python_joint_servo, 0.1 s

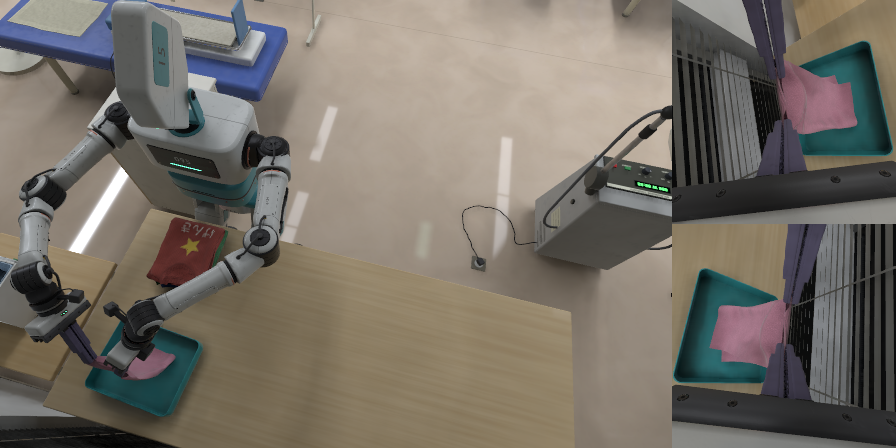R joints 87 21 -70 65 -104 68 -51, 699 -58 1037, 48 37 -80, 86 -5 50, 3. L joints 97 18 -90 58 -84 59 -59, 705 39 1037, 45 -39 -80, -87 4 -50, 2. Torso joints 353. Base. Camera 680 577 2100, -45 -10 -89, -26 97 2
right.servo_j([1.512, 0.360, -1.223, 1.131, -1.818, 1.192, -0.889])
right.gripper.move(0.003)
left.servo_j([1.697, 0.313, -1.573, 1.010, -1.473, 1.029, -1.023])
left.gripper.move(0.002)
torso.move(0.353)
base.move(0.000, 0.000, 0.000)

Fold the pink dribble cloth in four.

right.servo_j([1.567, 0.353, -1.210, 1.148, -1.799, 1.251, -0.858])
right.gripper.move(0.000)
left.servo_j([1.751, 0.341, -1.555, 1.048, -1.455, 1.086, -1.005])
left.gripper.move(0.000)
